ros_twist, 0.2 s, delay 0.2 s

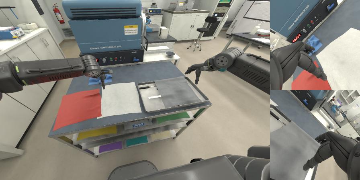R 502 -445 153, 0 0 -100, 100 1 0, 81, tips 13 -10 103, 18 89 104, 3 90 105, -11 90 102, -24 88 86. L 595 95 123, 0 0 -100, -100 -1 0, 81, tips 13 10 103, 18 -89 104, 3 -90 105, -11 -90 102, -24 -88 86. Base. Camera 132 -17 504, 68 -13 -72, -19 -98 0

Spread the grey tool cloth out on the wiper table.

right_twist: {linear: {x: 0.111, y: -0.071, z: -0.057}, angular: {x: 0.00, y: 0.00, z: 0.00}}
right_gripper: {position: 0.071}
right_thumb: {thumb_x: 0.000, thumb_y: 0.004, thumb_z: -0.002}
right_index: {index_x: 0.000, index_y: -0.017, index_z: 0.003}
right_middle: {middle_x: 0.000, middle_y: -0.027, middle_z: -0.004}
right_ring: {ring_x: 0.000, ring_y: 0.000, ring_z: 0.000}
right_little: {little_x: 0.000, little_y: 0.000, little_z: 0.000}
left_twist: {linear: {x: -0.059, y: -0.036, z: -0.016}, angular: {x: 0.00, y: 0.00, z: 0.00}}
left_gripper: {position: 0.072}
left_thumb: {thumb_x: 0.000, thumb_y: -0.003, thumb_z: 0.002}
left_index: {index_x: 0.000, index_y: 0.017, index_z: 0.003}
left_middle: {middle_x: 0.000, middle_y: 0.020, middle_z: 0.000}
left_ring: {ring_x: 0.000, ring_y: 0.000, ring_z: 0.000}
left_little: {little_x: 0.000, little_y: 0.000, little_z: 0.000}
cmd_vel: {linear: {x: 0.000, y: 0.000}, angular: {z: 0.00}}
